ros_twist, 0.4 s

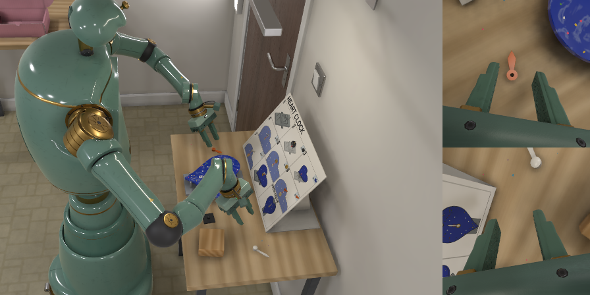R 502 -290 84, 41 -15 -90, -79 -54 -28, 39. L 463 107 50, 40 -37 -84, -68 -73 0, 40. Base. Camera 185 -1157 1252, 17 70 -69, 98 -17 7

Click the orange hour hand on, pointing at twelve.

right_twist: {linear: {x: 0.034, y: -0.148, z: -0.057}, angular: {x: -0.75, y: -0.04, z: 1.22}}
right_gripper: {position: 0.039}
left_twist: {linear: {x: 0.000, y: 0.000, z: 0.000}, angular: {x: 0.00, y: 0.00, z: 0.00}}
left_gripper: {position: 0.040}
cmd_vel: {linear: {x: 0.000, y: 0.000}, angular: {z: 0.000}}
